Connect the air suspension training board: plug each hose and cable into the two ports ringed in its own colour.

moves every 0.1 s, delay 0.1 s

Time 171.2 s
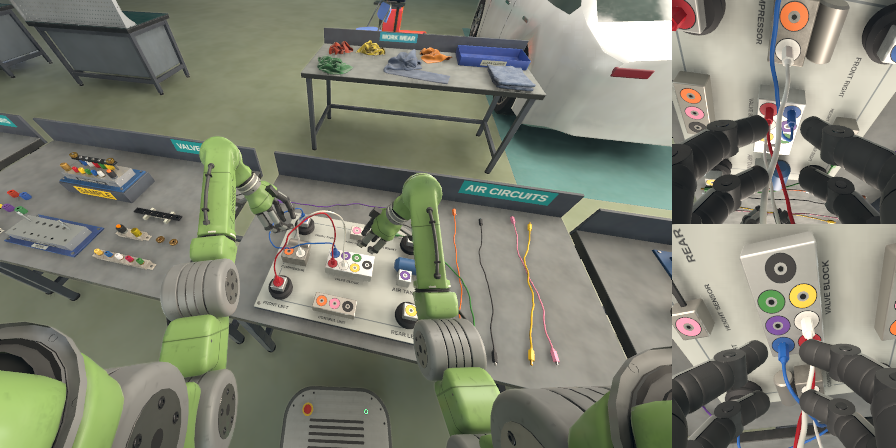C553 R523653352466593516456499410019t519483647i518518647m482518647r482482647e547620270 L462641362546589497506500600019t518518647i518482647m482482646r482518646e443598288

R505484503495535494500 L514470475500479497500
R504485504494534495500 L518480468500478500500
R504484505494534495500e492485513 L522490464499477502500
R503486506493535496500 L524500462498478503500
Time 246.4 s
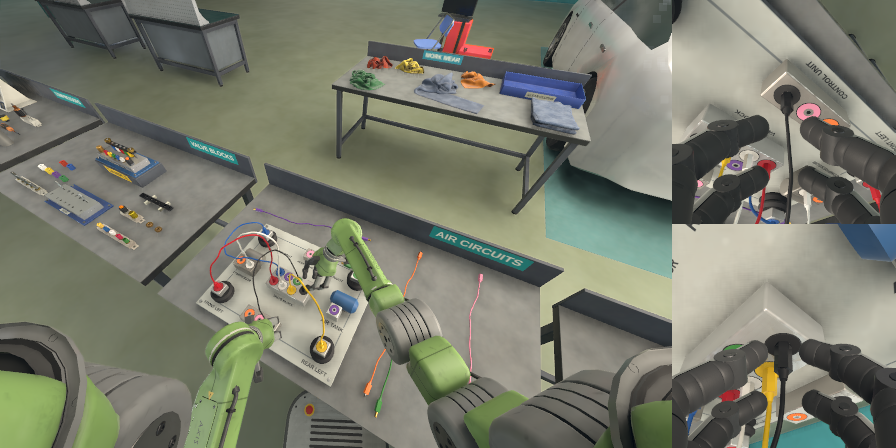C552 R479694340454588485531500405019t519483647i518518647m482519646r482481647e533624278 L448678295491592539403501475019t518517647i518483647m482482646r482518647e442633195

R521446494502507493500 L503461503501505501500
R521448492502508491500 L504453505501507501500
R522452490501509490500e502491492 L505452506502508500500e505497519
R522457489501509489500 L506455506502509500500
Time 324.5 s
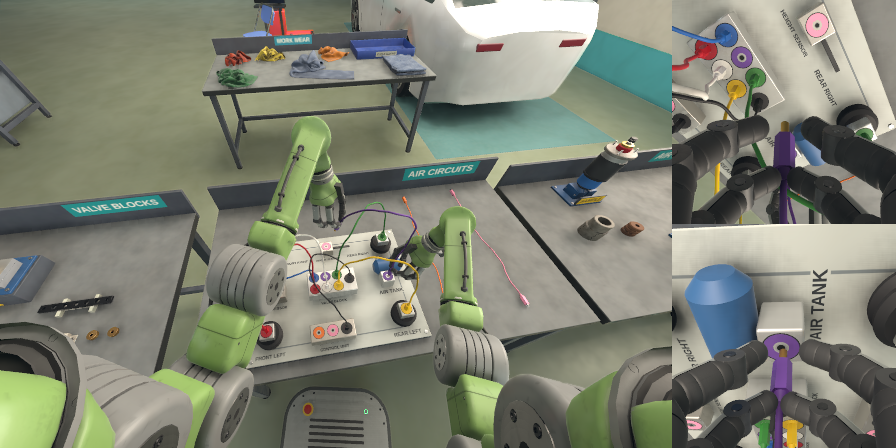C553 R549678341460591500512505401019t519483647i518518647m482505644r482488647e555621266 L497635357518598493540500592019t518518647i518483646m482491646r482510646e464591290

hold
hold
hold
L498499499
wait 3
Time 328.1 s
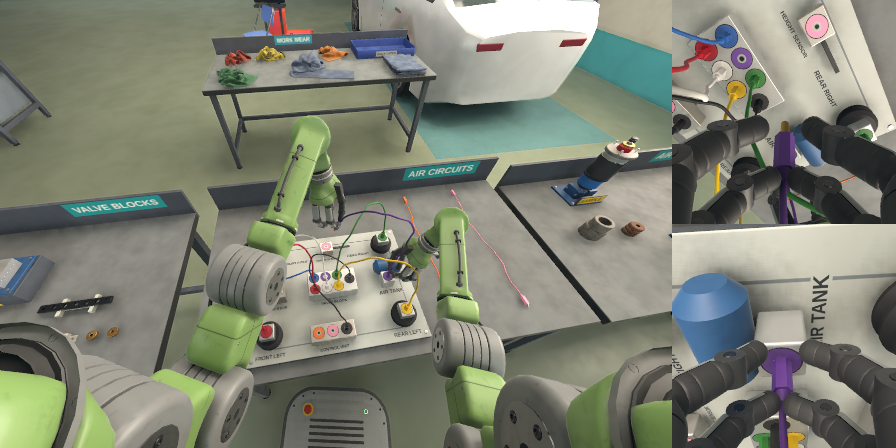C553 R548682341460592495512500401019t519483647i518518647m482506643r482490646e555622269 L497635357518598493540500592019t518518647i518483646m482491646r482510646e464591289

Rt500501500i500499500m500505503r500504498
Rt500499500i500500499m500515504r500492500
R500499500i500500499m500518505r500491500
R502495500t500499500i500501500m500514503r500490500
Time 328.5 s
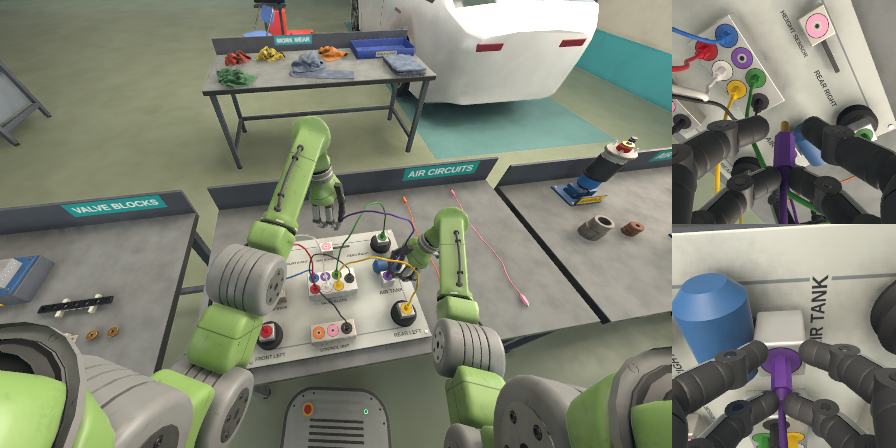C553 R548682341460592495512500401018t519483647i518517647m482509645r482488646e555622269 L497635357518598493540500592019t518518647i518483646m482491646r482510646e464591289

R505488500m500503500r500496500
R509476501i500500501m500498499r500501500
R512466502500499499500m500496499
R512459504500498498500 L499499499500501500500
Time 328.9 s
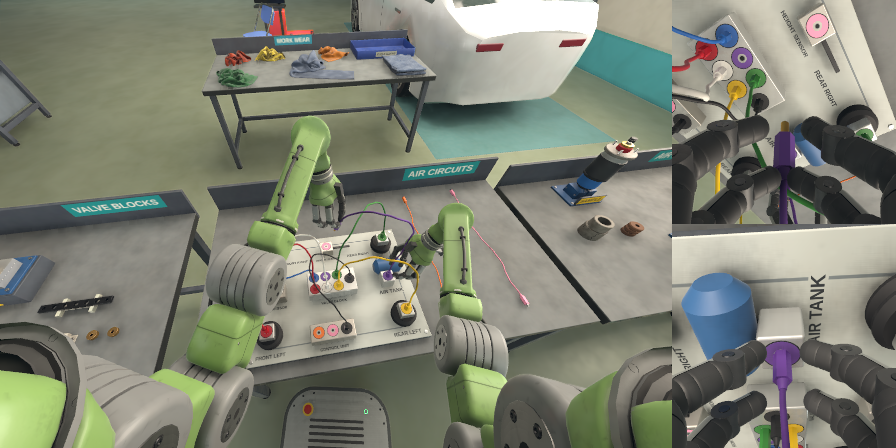C553 R550677342460592495512500401020t519482647i518518647m482520647r482481646e556619270 L497635357518598493540500592019t518518647i518483646m482491646r482510646e464591290

R509457505500498496500
R507459504500500497500 L493498503499506498500
R507464501500503500500 L486496509498513495500
R507474498500505502500 L479496513496521493500e491494526
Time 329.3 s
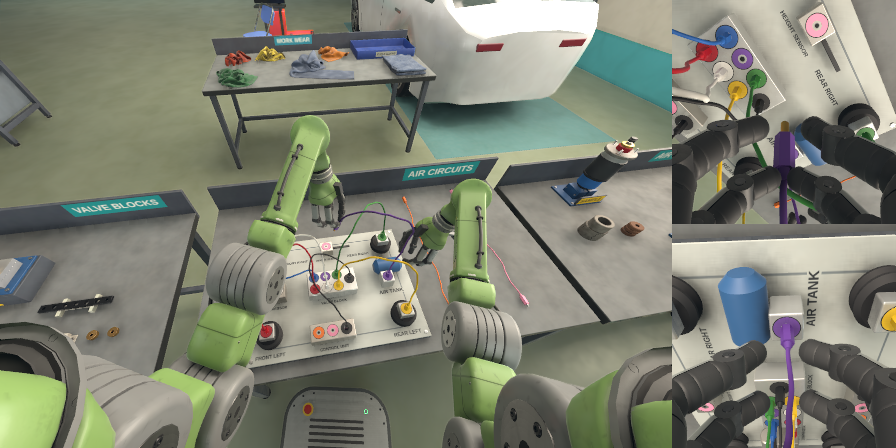C553 R555660344464593495514500401019t519482647i518517647m482518647r482482646e557610273 L496635358518598491543500590019t518518647i518483646m482491646r482510646e463591291

R505484497499504502500 L474500515494527492500e490494534
R502493498499502501500 L473510512493530491500e489495536
Re501497502 L475521507492529491500e491499532
L482536498492524493500
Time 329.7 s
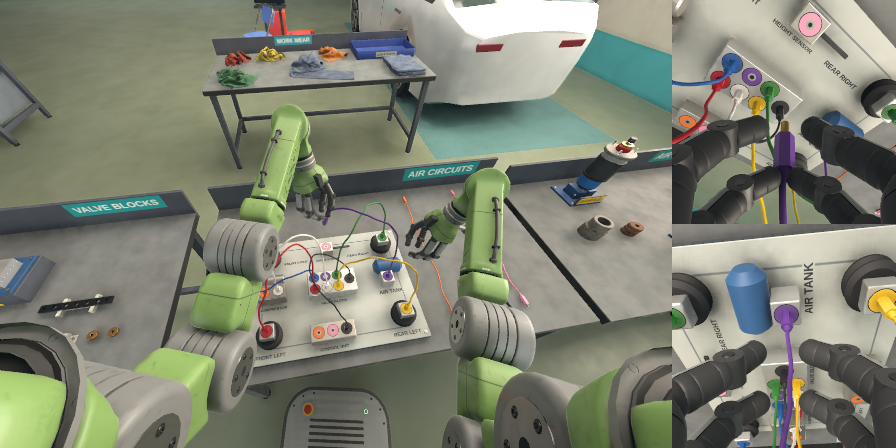C553 R557652344462592497508500400019t519482647i518517647m482518647r482483646e559605272 L487636364523594476572500569019t518518647i518483646m482491646r482510646e459588303

R500499498 L490548490492518494500
L500557481492512495500
L507560473494507497500
L511556469497503498500
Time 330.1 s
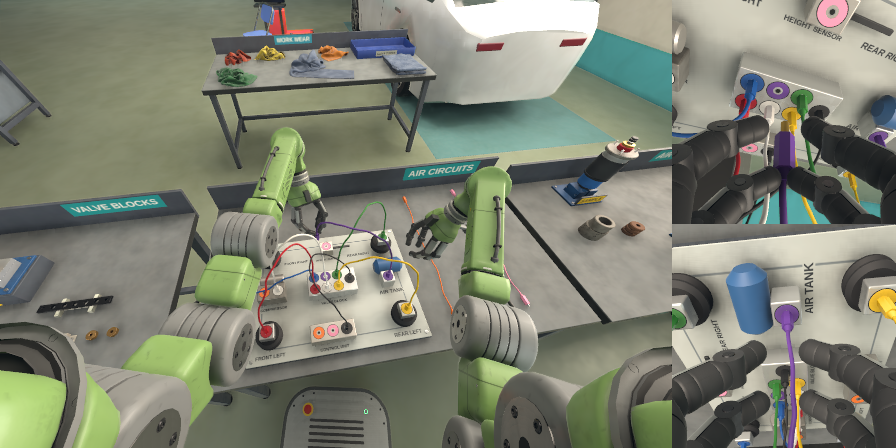C553 R557652343462592497508500400019t519482647i518517647m482518647r482483646e559604272 L482654360522587457589500546019t518518647i518483646m482491646r482510646e458595310

L512550467499501499500
L509537474
L505526483
L502513493
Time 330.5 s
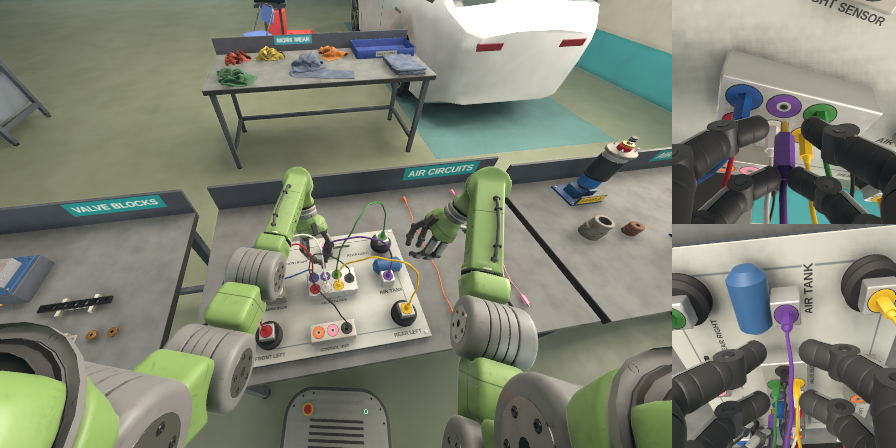C553 R557652343462592496508500400019t519482647i518517647m482518647r482483646e558604272 L486675348522586453590500543019t518518647i518483646m482491646r482510646e459613301

hold
hold
hold
hold
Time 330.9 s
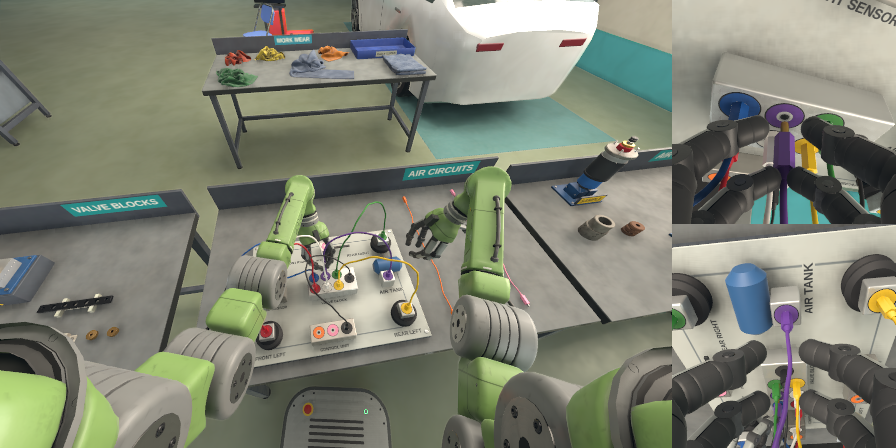C553 R557652343462592496508500400019t519482647i518517647m482518647r482483646e559604272 L487679347522586454590500543019t518518647i518483646m482491646r482510646e459616300

hold
hold
L499499498
hold
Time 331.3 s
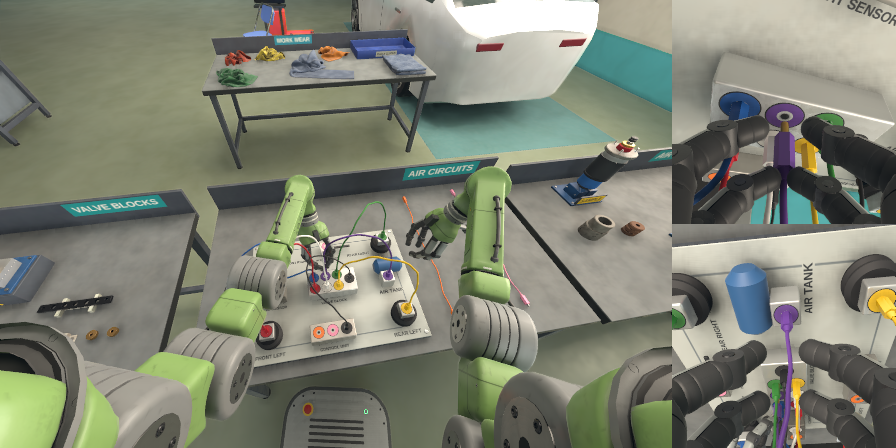C553 R557652343462592496508500400019t519482647i518517647m482518647r482483646e559604272 L487679347522586454590500543019t518518647i518483646m482491646r482510646e459616300

R499499498
R499499498
hold
hold
L500501498501500501500
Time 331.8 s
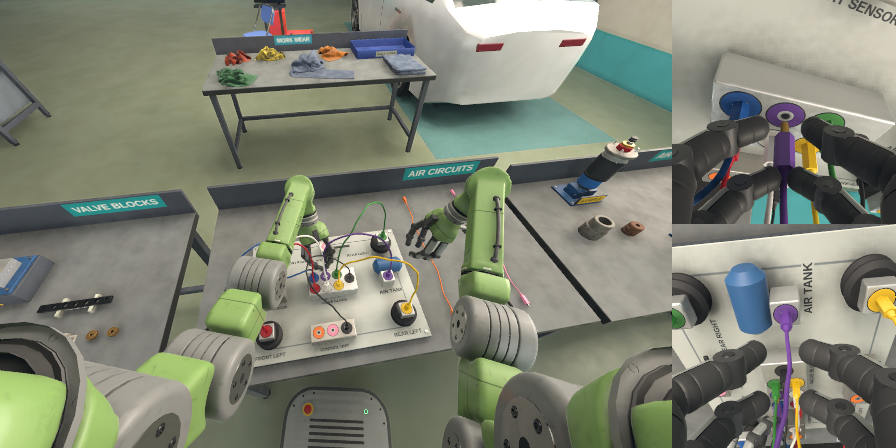C553 R557652343462592497508500400019t519482647i518517647m482518647r482483646e558604272 L487679347522586454590500543019t518518647i518483646m482491646r482510646e459616300

L501504497
L501506497
L500507498
L500507499
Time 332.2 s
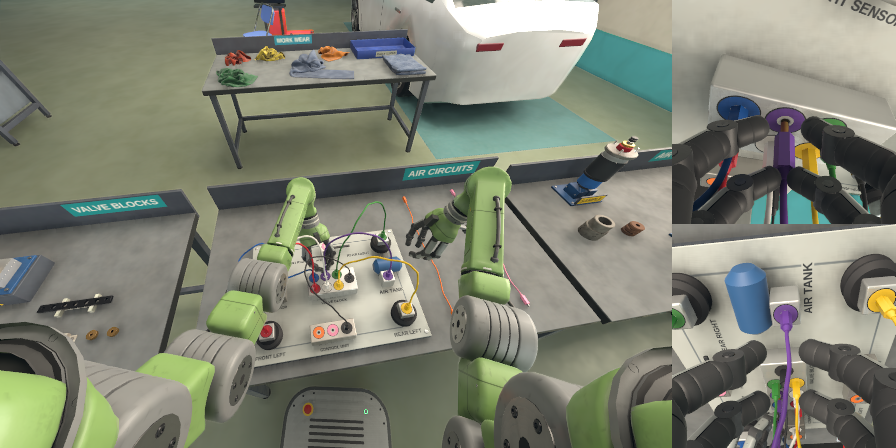C553 R557652343462592496508500400019t519482647i518517647m482518647r482483646e558604272 L487681346522586454590500543019t518518647i518483646m482491646r482510646e460617299

L500509498
L499513495
L499515494
L499515494
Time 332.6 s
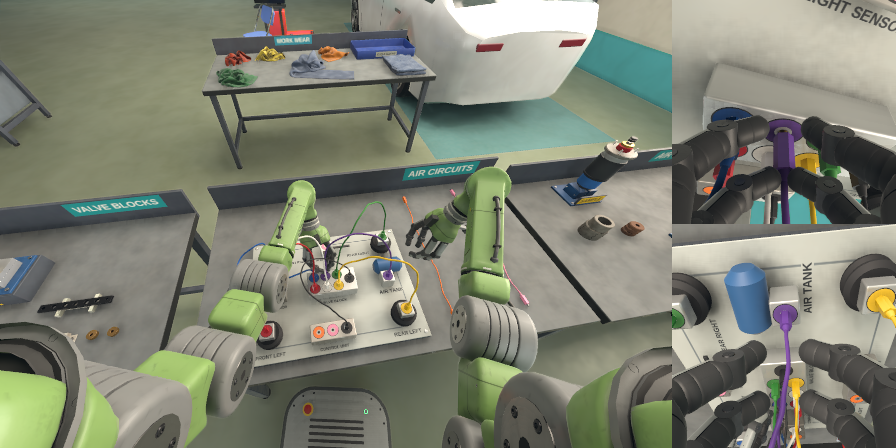C552 R557652344462592497508500400019t519482647i518517647m482518647r482483646e558604273 L488684347522586455590499543019t518518647i518483646m482491645r482511646e460619300

L499516494500500501500
L499513494
hold
hold
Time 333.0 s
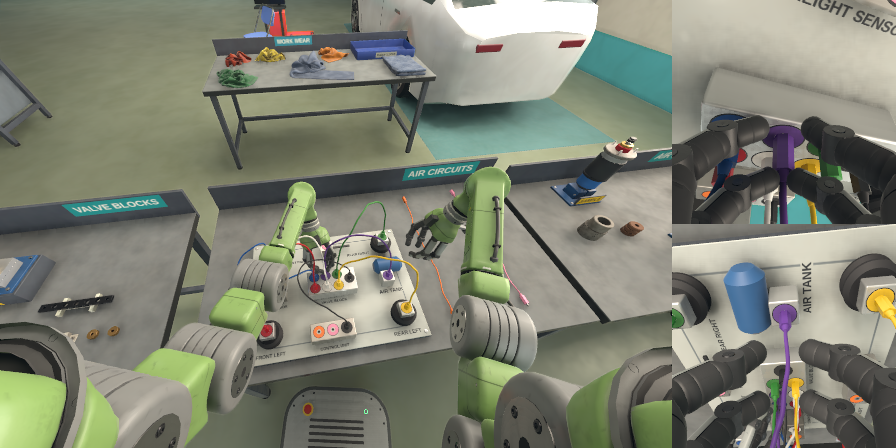C552 R557652344462592497508500400019t519482647i518517647m482518647r482483646e559604273 L488685347522586455590499543019t518518647i518483646m482490645r482510645e460619301

hold
hold
L499507495
L499503496
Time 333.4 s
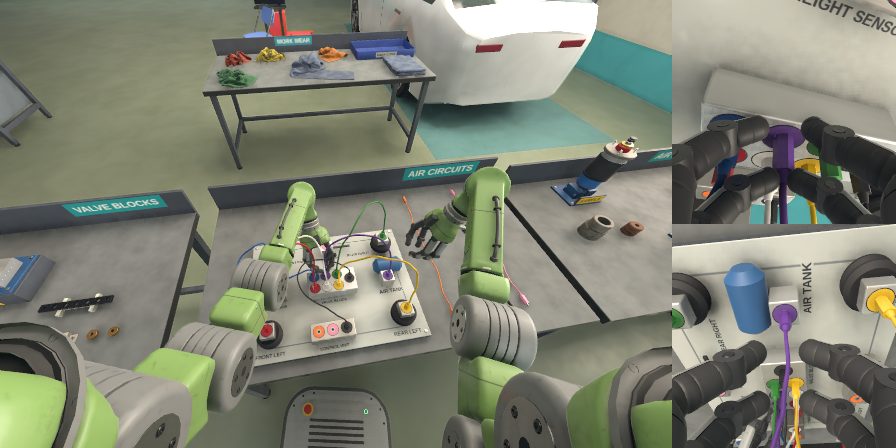C552 R557652344462592497508500400019t519482647i518517647m482518647r482483646e559604273 L488685347522586455590499543019t518518647i518483646m482490645r482510645e460619301

L499499497
L499495498
L499495498
hold
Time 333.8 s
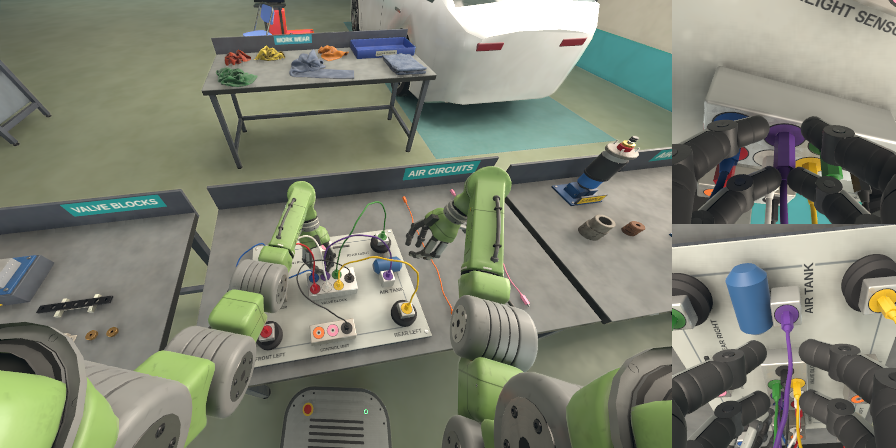C553 R557652343461592496508500400019t519482647i518517647m482518647r482483646e558604272 L487684346522586454590500543019t518518647i518483646m482491646r482510646e460619299

Lr500489495
Lm500509496
Lm500490501r500508501
Lm500488501r500510501
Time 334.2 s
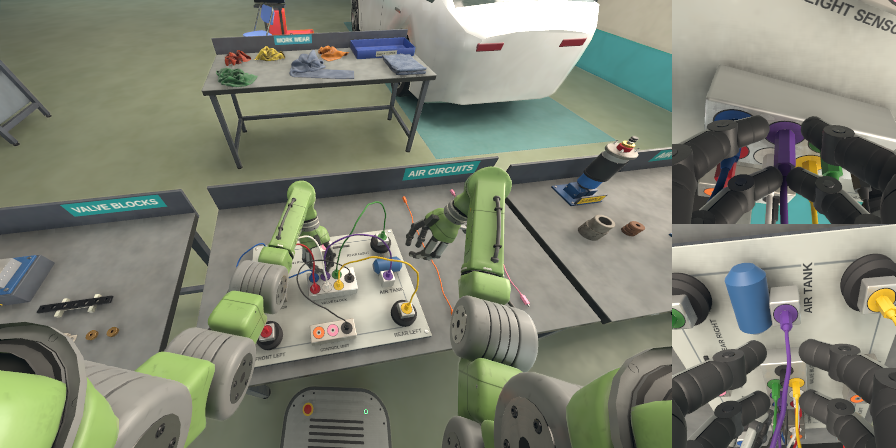C553 R557652343462592496508500400019t519482647i518517647m482518647r482483646e558604272 L487684346521587455590500543019t518518647i518483646m482492646r482510646e460619299

L499497499m500487501r500511501
L498490504m500489501r500505501
L496481511501498501500r500501500
L497468523502495501500r500498500
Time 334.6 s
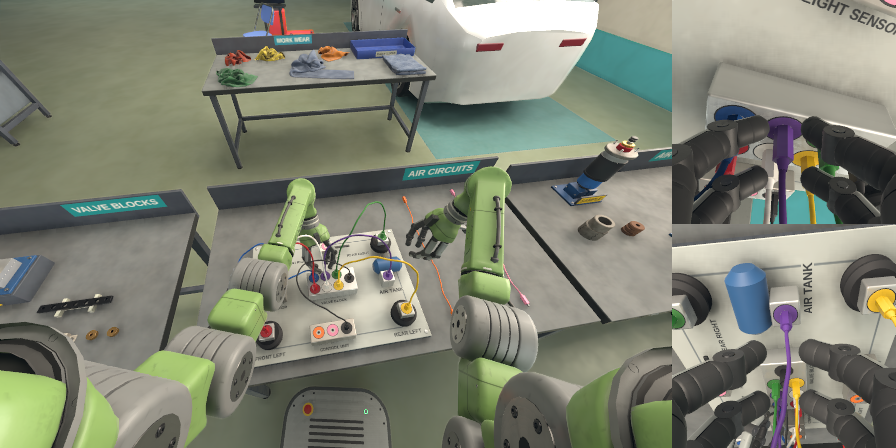C553 R557652343461592497508500400019t519482647i518517647m482518647r482483646e558604272 L487681348522587455590500543019t518518647i518483646m482480647r482520647e460618300

L500460533503493502500m500501500
L504457539505490503500m500504500
L507460538505487503500m500505500
Re500499502 L509463531505482503500e502481514
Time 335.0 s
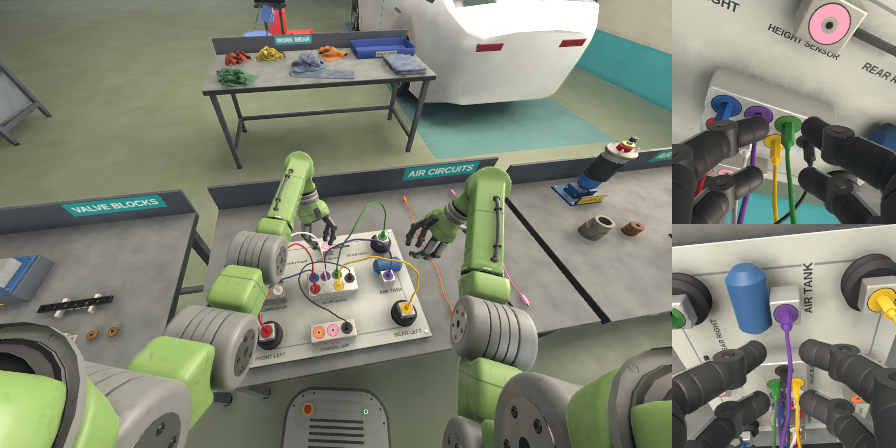C553 R557652343462592496508500400019t519482647i518517647m482518647r482483646e559604272 L488665362524590462584501554019t518518647i518483646m482479647r482518647e460606308

L509466522505477504500
L508470511503473503500
R499498499500501500500 L507471505502470502500
R498496500500507498500 L507473500502469502500
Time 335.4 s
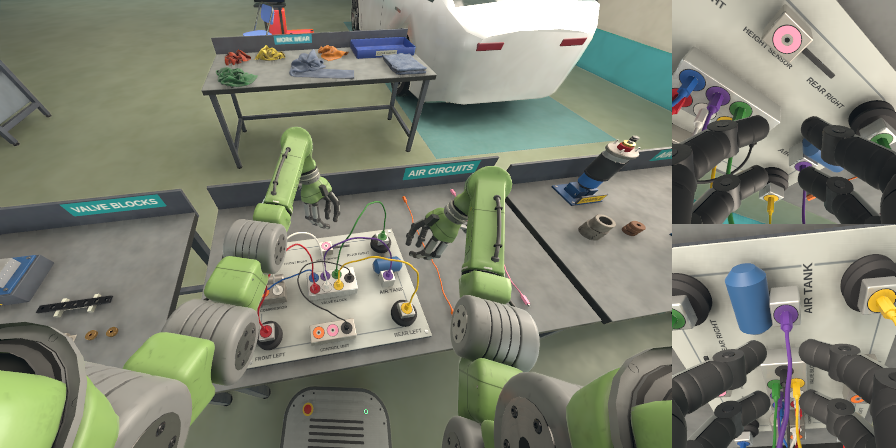C553 R557651343461592496508500400019t519482647i518517647m482518647r482483646e558603272 L492651371530592476561501579019t518518647i518483646m482482647r482518647e461600310

R496494502500514496500 L508474498501469502500
R494492503500521493500 L509475496501469502500
R493490505499526492500 L509476494500468502500
R492489505498529491500 L510476492500468501500
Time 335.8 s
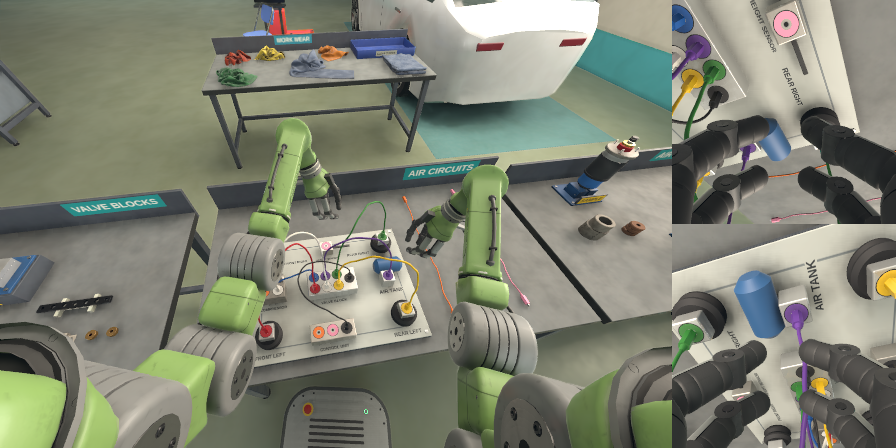C553 R556649345468595504485499401019t519482647i518517647m482517647r482483646e557604269 L496641372534594494519500598019t518518647i518483646m482482647r482518647e460600303

R491490506497529491500 L510477491499468501500
R490491506497529491500 L510478491499468501500
R489492507496530492500 L512478491499468502500
R489493507495530493500 L512479491499468502500e509498487
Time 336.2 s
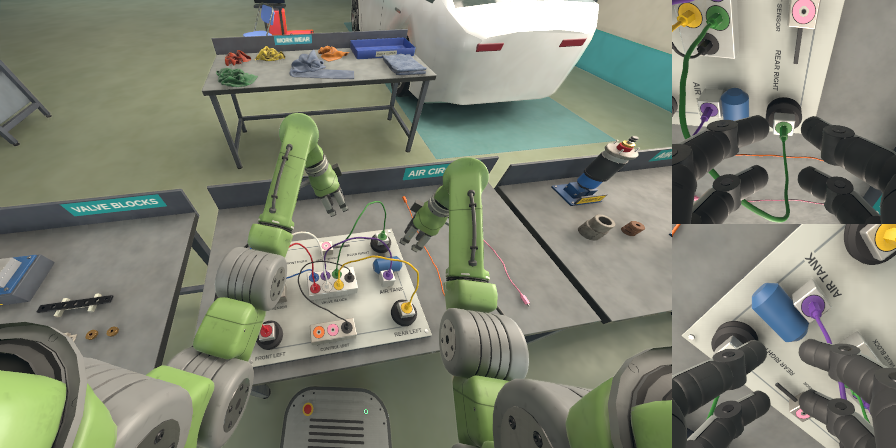C553 R553645348484598510445500416019t519482647i518517647m482517647r482483646e553604268 L500631369532594509473500596019t518518647i518483646m482482647r482518647e462600295

R489492507494529494500 L513479490500468501500
R490493507493527494500 L512480490500470500500
R490494506494524495500 L511482491499474500500
R492495504496518497500 L508487494499480500500
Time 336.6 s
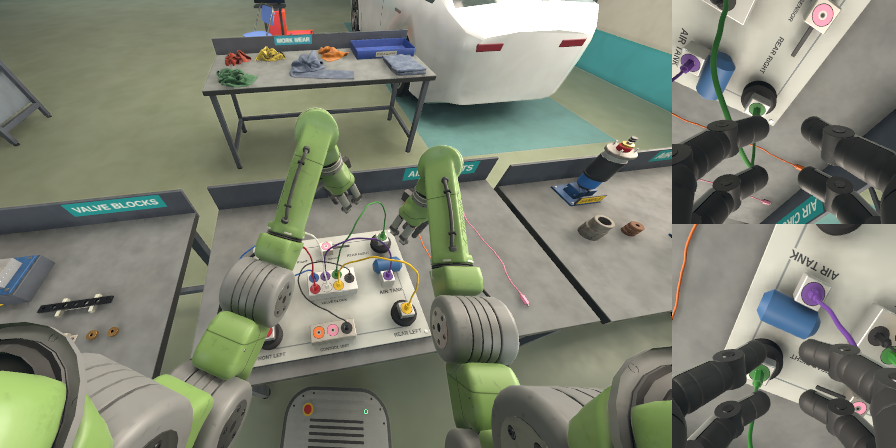C553 R549643352496600505417499445019t519482647i518517647m482517647r482483646e549600273 L505623366524595521434500575019t518518647i518483646m482482647r482518647e466599288

R495496502497511499500 L505492496499487501500
R498498500499505500500
R499499499500502500500 L500498499500499500500
hold
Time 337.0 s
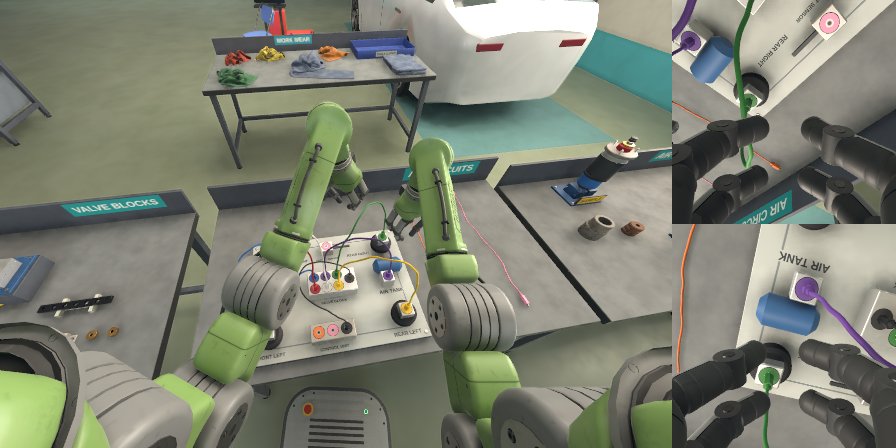C553 R547642353499600502409499458019t519482647i518517647m482517647r482483646e548596276 L507621365519595524423500563019t518518647i518483646m482482647r482518647e468597286

hold
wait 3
L500500499
hold
hold
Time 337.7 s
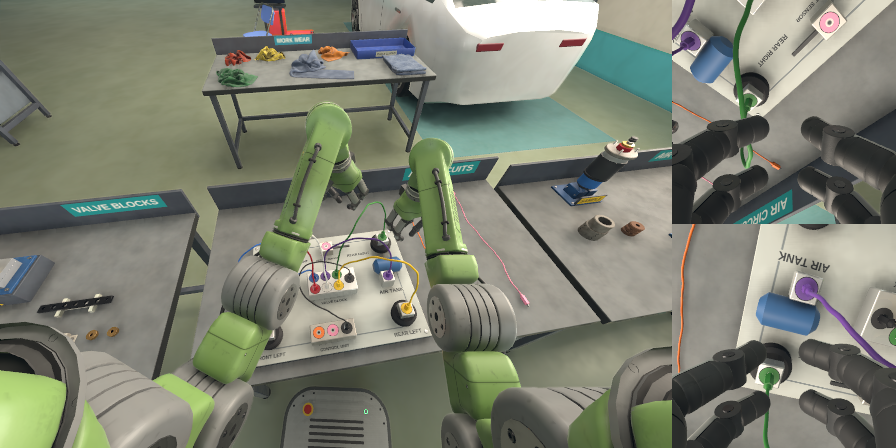C553 R547642353498600502409499458019t519482647i518517647m482517647r482483646e548596276 L507621365519595524423500563019t518518647i518483646m482482647r482518647e468597287

hold
B501498500
B503493500
B508486500
B513479500
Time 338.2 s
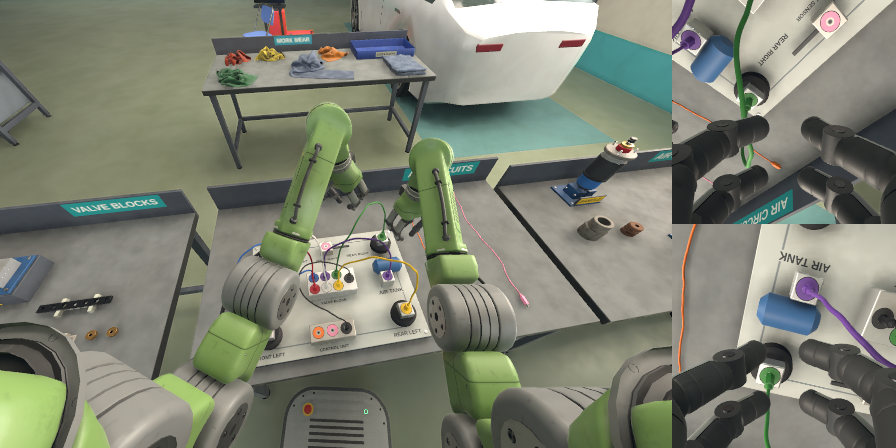C552 R548642353499600502409500458019t519482647i518517647m482517647r482483646e549596276 L508621365520595524423500564019t518518647i518483646m482482647r482518647e469597287

B517471499
B520464499
B524458499
B527453499
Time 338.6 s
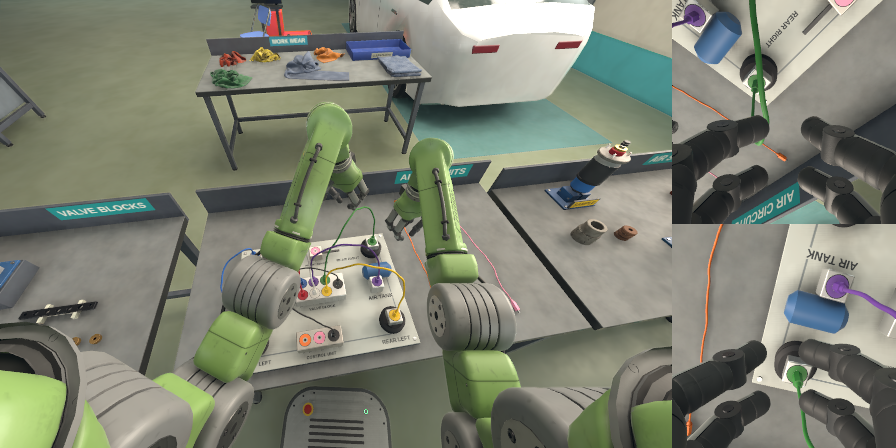C552 R548642353499600502409500458019t519482647i518517647m482517647r482483646e549596276 L508621365520595524423500564019t518518647i518483646m482482647r482518647e470597287

B530449499
B532444500
B534441500
B535438499
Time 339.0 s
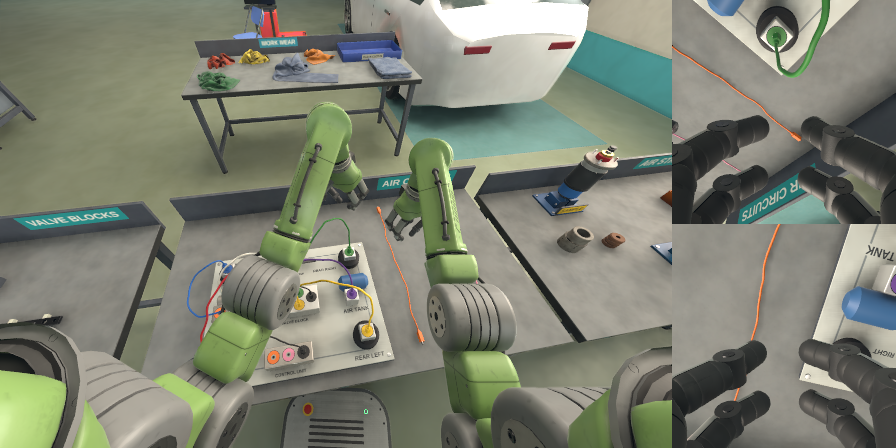C552 R547642353499600502409500458019t519482647i518517647m482517647r482483646e548596276 L508621365520595524423500564019t518518647i518483646m482482647r482518647e469597287

B536437499
B537436499
B537437499
B535438499
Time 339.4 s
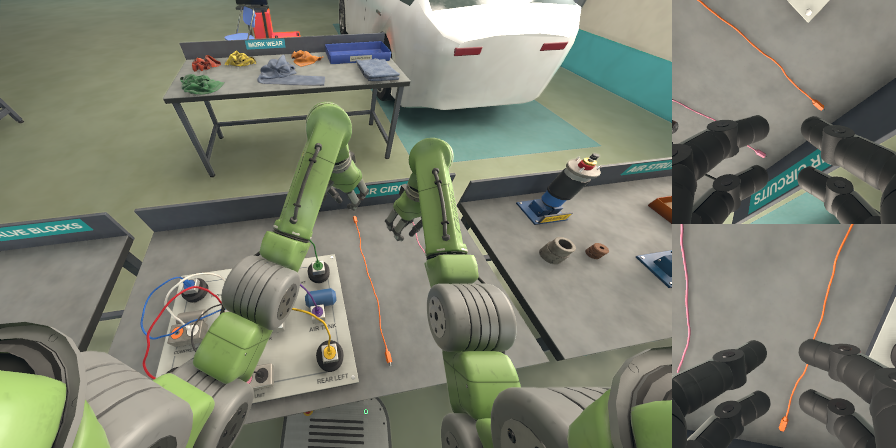C553 R547642353498600502409499458019t519482647i518517647m482517647r482483646e547596276 L507621365519595524423500563019t518518647i518483646m482482647r482518647e468597287

B534441499
B532444499
B530448499
B527452499
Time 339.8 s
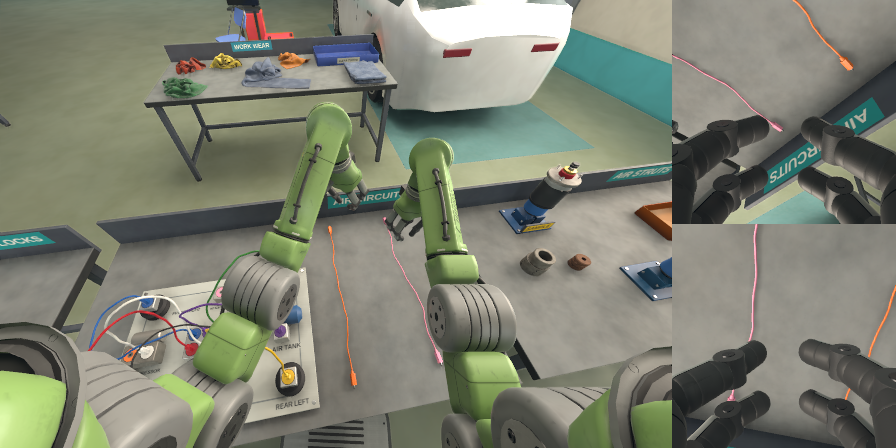C553 R547642352498600502409499458019t519482647i518517647m482517647r482483646e547596275 L507621365519595524423500563019t518518647i518483646m482482647r482518647e468597286

B525457499
B521463499
B517470500
B513477500
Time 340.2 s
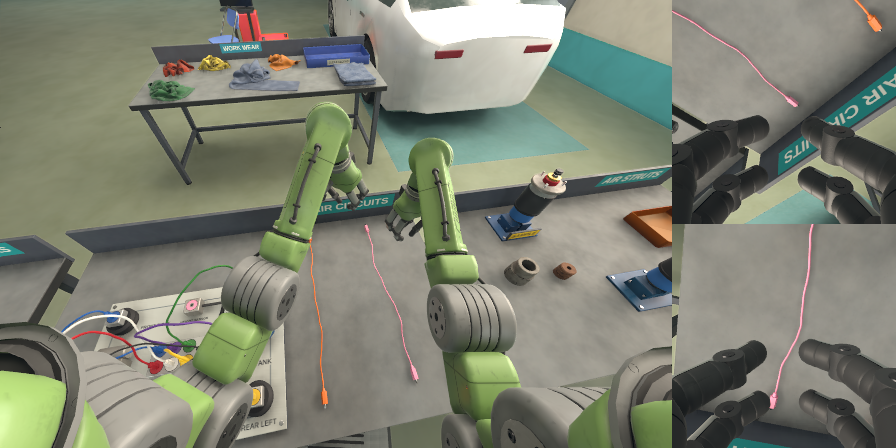C553 R547642352498600502409499458019t519482647i518517647m482517647r482483646e546596275 L507621364519595524423500563019t518518647i518483646m482482647r482518647e467597286

B509485500
B505492500
hold
hold
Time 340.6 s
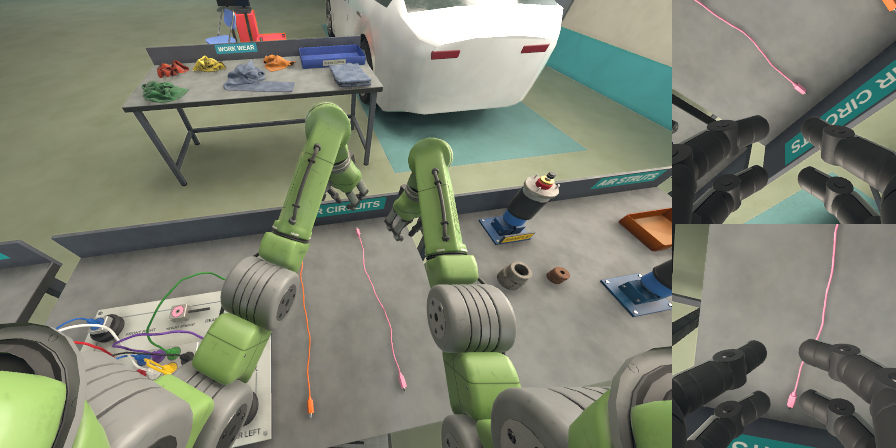C553 R546642352498600502409499458019t519482647i518517647m482517647r482483646e546596275 L507621364519595524423500563019t518518647i518483646m482482647r482518647e467597286

R499499499
hold
hold
R498502502498506499500 L502504493499498501500
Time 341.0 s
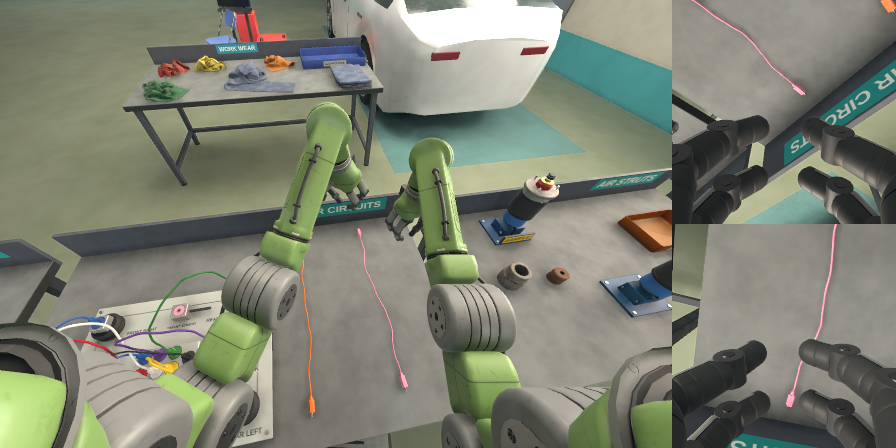C553 R547642353499600502409500458019t519482647i518517647m482517647r482483646e548596276 L508621365520595524423500564019t518518647i518483646m482482647r482518647e469597287

R495504504497512499500e497501513 L502509485498496501500e501501496
R490506507494521498500 L503516474497494502500e501510483
R486509510492528498500e494500529 L505521466496492503500e501507489
R485509514491533498500 L506524462495491504500e501515477
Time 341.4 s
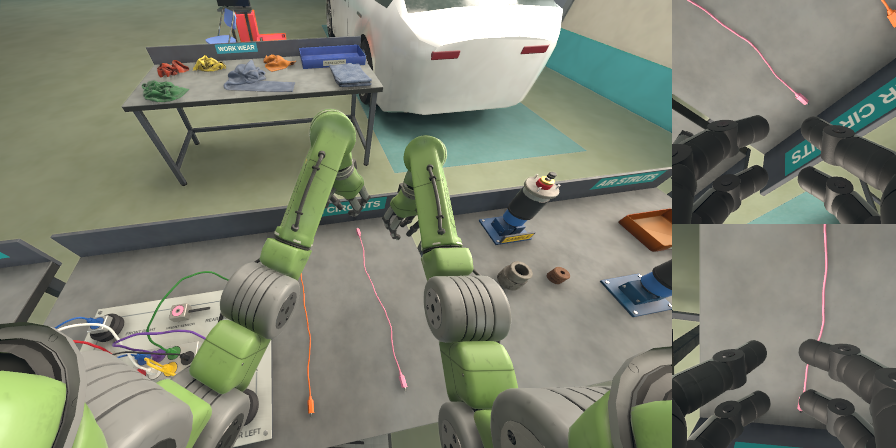C553 R545644354500600497403499474019t519482647i518517647m482517647r482483646e546595280 L508624359517596522420500559019t518518647i518483646m482482647r482518647e468599282

R486512515490534499500 L506527462495491503500e500518478
R487510516490534501500 L506525462495490503500e500518480
R488512515491533503500 L507525462493490503500e500513482
R489512515492533504500 L507524462493490503500e500511483
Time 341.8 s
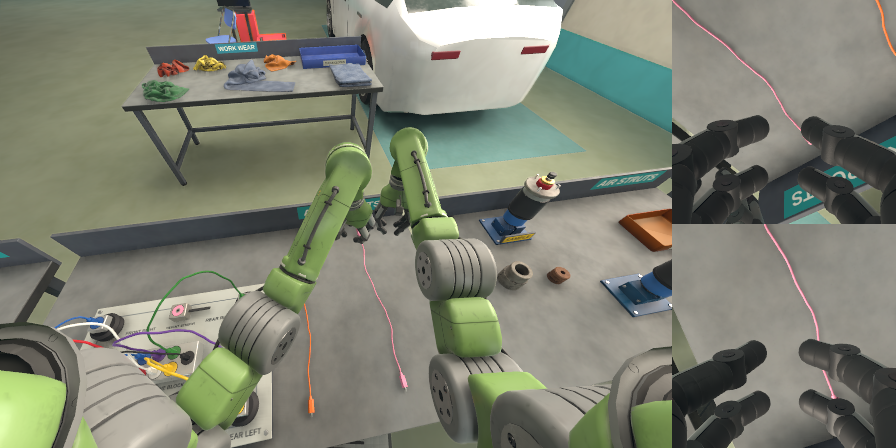C553 R539648361496598482402500522019t519482647i518517647m482517647r482483646e545589294 L511634344509598517412500548019t518518647i518483646m482482647r482518647e468605272

R489512516492533504500 L507524461493490503500e499510484
R489513516492533506500 L506525462493490503500e498509485
R490513516493534507500 L506524463492490503500e498508486
R491514516494534508500 L506523463492490502500e497506487
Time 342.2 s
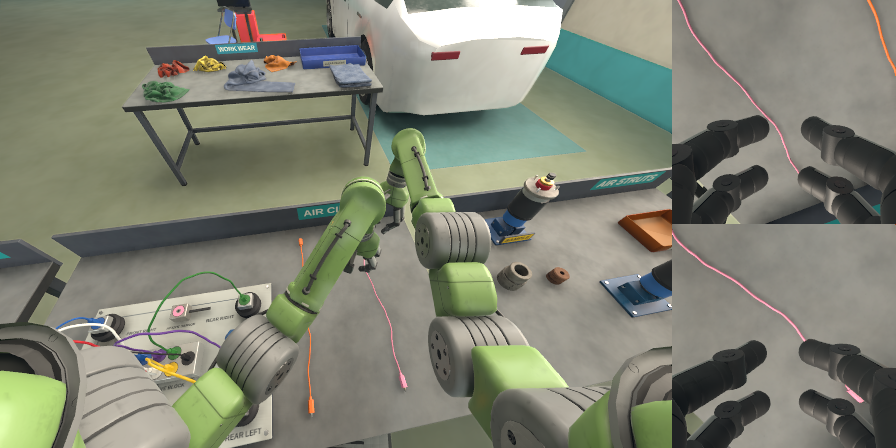C553 R534654368480595475423501564019t519482647i518517647m482517647r482483646e547587306 L513646328503600509406500534019t518518647i518483646m482482647r482518647e467611265

R492514516495534509500 L506522463492490502500e497506488
R493514516496533510500e508507503 L507522463492489501500e497506489
R493515516497533510500 L507522463491489501500e497506490
R494516515499533511500 L506521464491489501500e497506491
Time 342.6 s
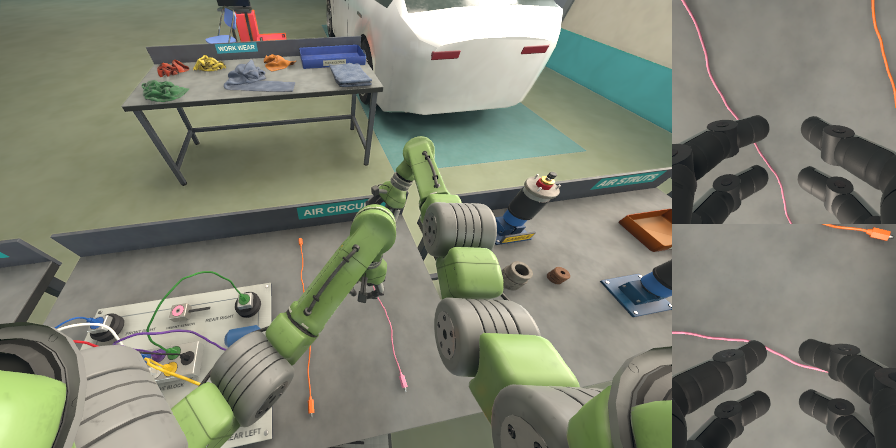C553 R530659375458589481462501592019t519482647i518517647m482517647r482483646e552588310 L516655312500600498402500520019t518518647i518483646m482482647r482518647e466613258

R494518514500534511500 L505521463491489501500e496507491
R494518513501533511500 L505520464491489500500
R494519513502533512500 L505520465490489500500
R495520512504533512500 L506519465490488500500
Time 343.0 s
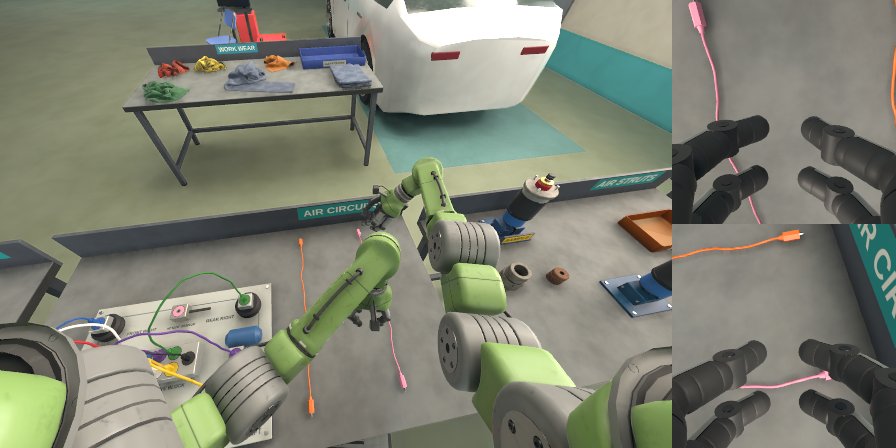C553 R527667382441581504508501600019t519482647i518517647m482517647r482483646e555597305 L518665297499599486400500504019t518518647i518483646m482482647r482518647e463617254

R496521511506533512500 L506518465490488499500e493508492
R495522510507532511500 L505518465489488498500e492513491
R495524509508532511500 L504517466489488498500
R495524508510531510500 L504514469490488498500
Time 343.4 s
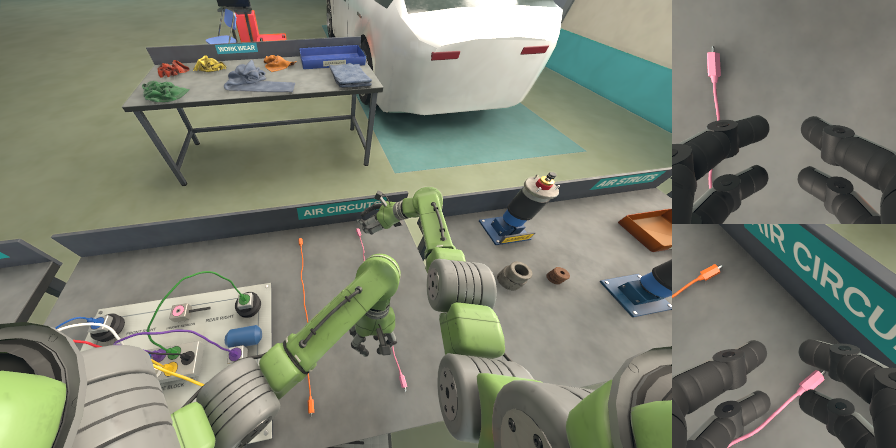C553 R525675389438569537552501586019t519482647i518517647m482517647r482483646e554610292 L521672282504596472401500486019t518518647i518483646m482482647r482518647e460619250

R495527507510531509500 L504513471491489497500
R495528506510528507500 L503511477493491497500
R496527505510525505500 L501507485495494498500
R497523503508518503500 L501503493497497499500
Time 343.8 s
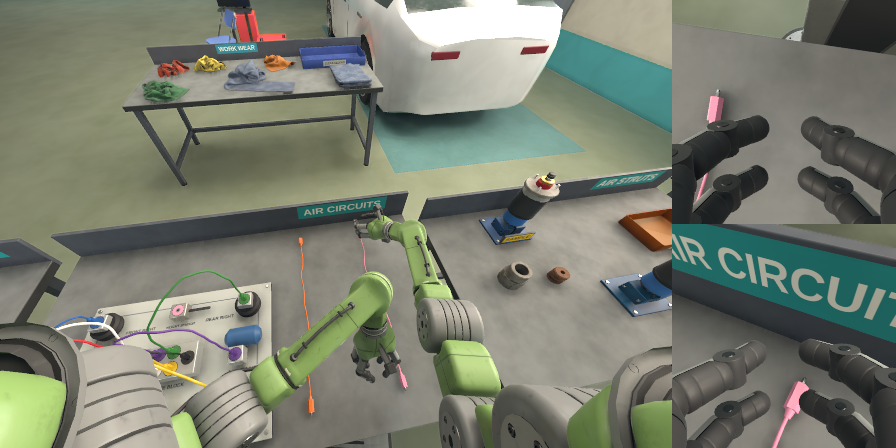C552 R523685394452555568582502557019t519482647i518517647m482517647r482483646e550622279 L523677271512591461404500471019t518518647i518483646m482482647r482518647e456621247

R499517500505510501500
R500508500 L500500499
hold
hold
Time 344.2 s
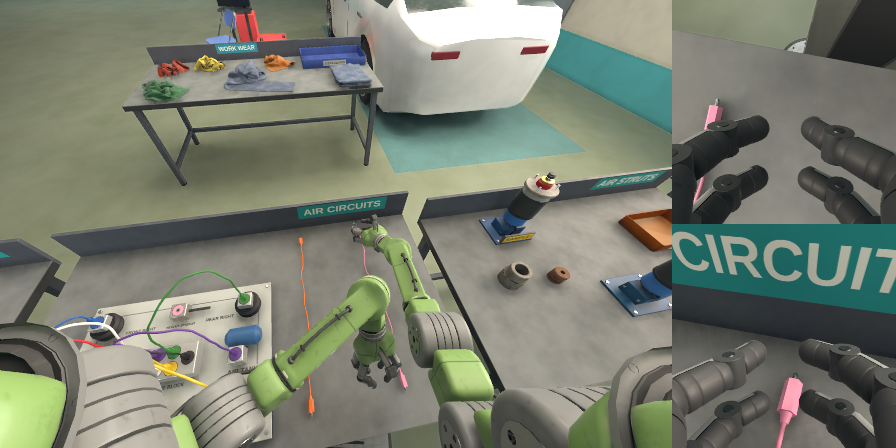C553 R523693395463549579591501542019t519482647i518517647m482517647r482483646e547628276 L524678269514590459405500468019t518518647i518483646m482482647r482518647e455622246

hold
R500500497503500501500
R500503497505500502500
R500505496506499502500
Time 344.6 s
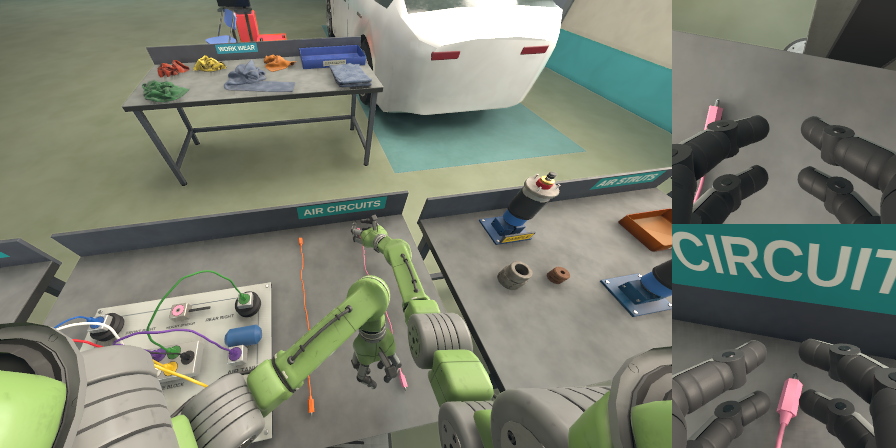C552 R523692395463547580591500542019t519482647i518517647m482517647r482483646e547629275 L524678269514590459405500468019t518518647i518483646m482482647r482518647e455622246

R500504497506499502500
R501507497504499502500
R501511498503500501500
R500511498
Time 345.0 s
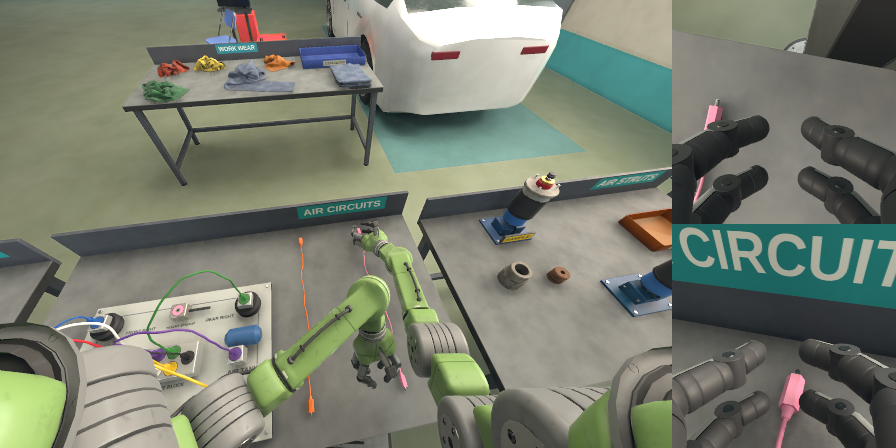C552 R523695394461540583590500543019t519482647i518517647m482517647r482483646e547635273 L523678269514590459405500468019t518518647i518483646m482482647r482518647e455622246

R499509498
hold
hold
hold
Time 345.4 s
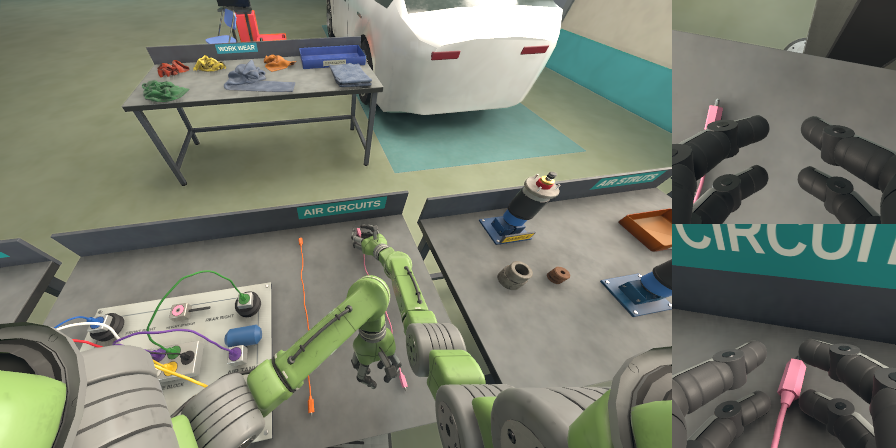C553 R523699394461539583590499543019t519482647i518517647m482517647r482483646e547637273 L524678269514590459405500468019t518518647i518483646m482482647r482518647e455622246

R500500499
hold
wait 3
Rm500485497r500515497
hold
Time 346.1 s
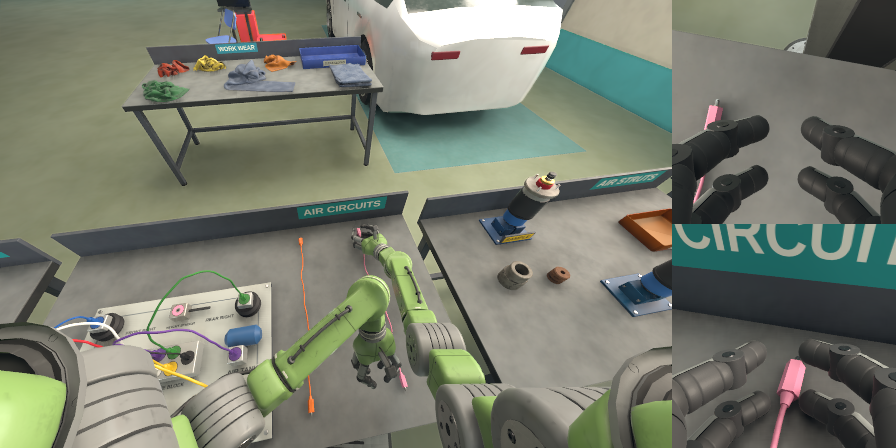C552 R523699394461539583590499543019t519482647i518517647m482517647r482483646e548637274 L523678269514590459405500468019t518518647i518483646m482482647r482518647e455622246

Rm500487497
Rm500488496r500511497
Rm500482492r500516493
Rm500477488r500522489
Rm500477487r500523487
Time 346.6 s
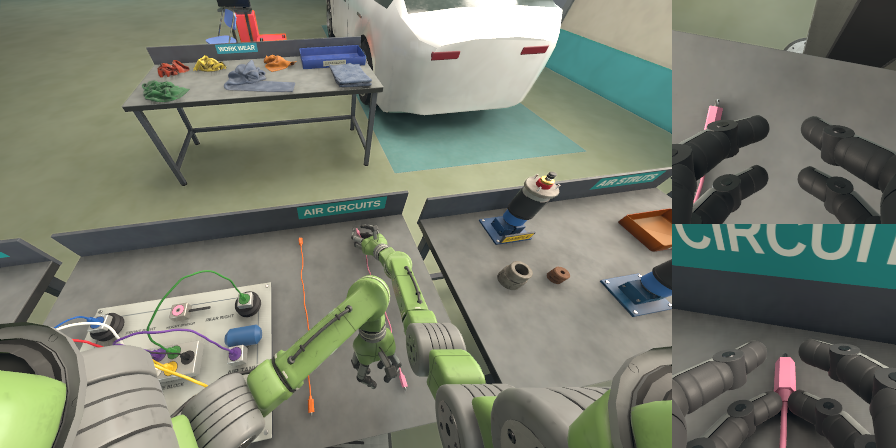C552 R523699394461539583590499543019t519482647i518517647m482510646r482491646e548637274 L523678269514590459405500468019t518518647i518483646m482482647r482518647e455622246

hold
Rr500523487
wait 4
R499500500
hold
R499500500
